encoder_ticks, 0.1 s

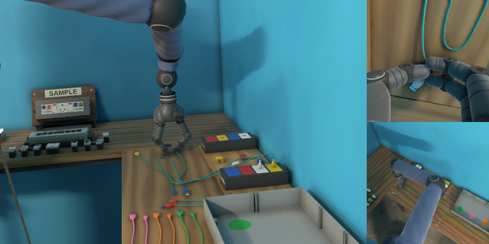R joints 76 1 -107 78 -70 -11 -15, 702 179 11, 1 0 -100, -100 -4 -1, 0, tips 0 -9 159, 15 6 160, -15 6 160. Torso joints 861. Base. Camera 340 -1481 537, 23 94 -24, 97 -25 -6
2914,2060,826,2938,1250,1925,1882,0,0,-9,159,15,6,160,-15,6,160,861,0,0,2048

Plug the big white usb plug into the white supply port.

2923,2063,834,2951,1239,1929,1891,0,0,-7,157,15,3,159,-15,5,159,861,0,0,2048
